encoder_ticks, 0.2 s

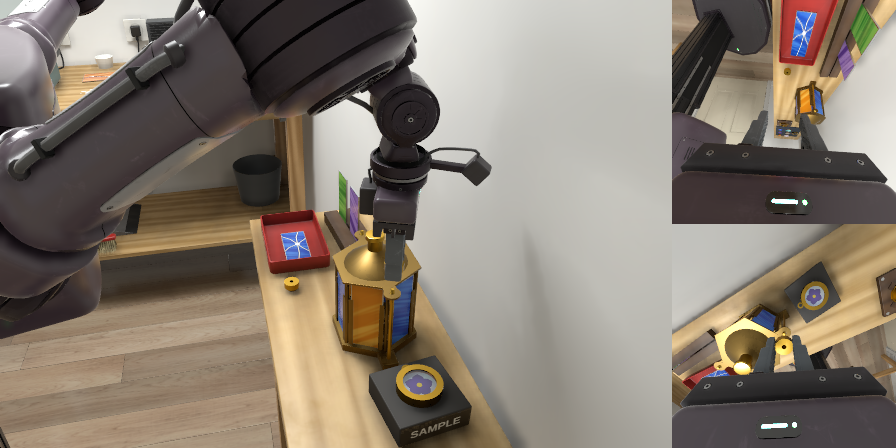R joints 133 33 -129 107 -68 30 -164, 475 -169 1037, 0 0 -100, -61 -79 0, 23. L joints 126 61 -110 102 -76 51 35, 445 196 1123, -14 -59 -80, 97 -24 0, 45. Torso joints 724. Base. Camera 148 -655 1449, 38 76 -52, 89 -45 -1
3565,2418,583,3262,1280,2391,180,23,3480,2747,793,3212,1180,2630,2451,45,724,0,0,2048

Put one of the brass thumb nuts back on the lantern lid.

3557,2417,582,3262,1285,2384,183,0,3479,2746,793,3211,1180,2630,2451,45,724,0,0,2048
